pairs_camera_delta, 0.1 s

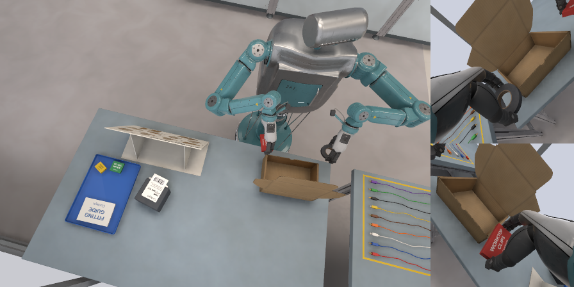R 243 -7 1147, -3 39 92, 2 92 -39, 80, tips 15 1 124, 21 96 126, 4 96 125. L 534 37 1138, -3 40 92, 33 -86 39, 69, tips 15 -6 124, 21 -89 126, 4 -90 125. Base. Camera 2056, 3 -39 -92

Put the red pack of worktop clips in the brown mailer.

R: position x=+0 y=-1 z=+0 grip=-14 thumb thumb_x=+1 thumb_y=+16 thumb_z=+1 index index_x=+0 index_y=-10 index_z=+1 middle middle_x=+0 middle_y=-5 middle_z=+0 | L: position x=+0 y=-1 z=+0 grip=-15 thumb thumb_x=+0 thumb_y=-14 thumb_z=-1 index index_x=+0 index_y=+10 index_z=+0 middle middle_x=+0 middle_y=+5 middle_z=+0 | base forward=+9 left=+25 turn_left=-0.5
